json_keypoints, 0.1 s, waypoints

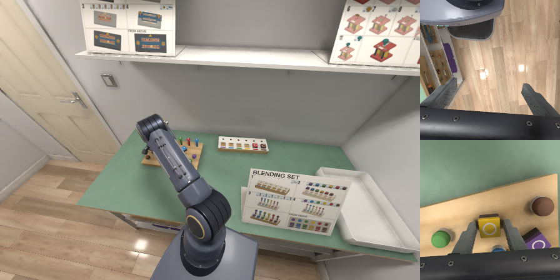R 538 -482 848, 0 0 -100, 100 9 0, 46. L 278 209 1109, 0 0 -100, 0 100 0, 110. Base. Head -67 46. Camera 4 -75 1606, 27 -64 -72, -92 -39 0
{"right": {"points": [538.4, -481.1, 968.4, 505.4, -484.5, 848.4, 571.0, -478.5, 848.3]}, "left": {"points": [278.7, 209.0, 1228.9, 278.5, 274.0, 1108.8, 278.5, 144.0, 1108.9]}, "base": [0.0, 0.0, 0.000], "head": [-1.171, 0.797]}

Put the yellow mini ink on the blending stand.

{"right": {"points": [538.1, -480.9, 969.1, 517.1, -483.1, 849.2, 558.8, -479.7, 849.1]}, "left": {"points": [278.7, 209.1, 1228.8, 278.6, 273.9, 1108.8, 278.6, 143.9, 1108.9]}, "base": [0.1, 0.0, 0.001], "head": [-1.169, 0.797]}
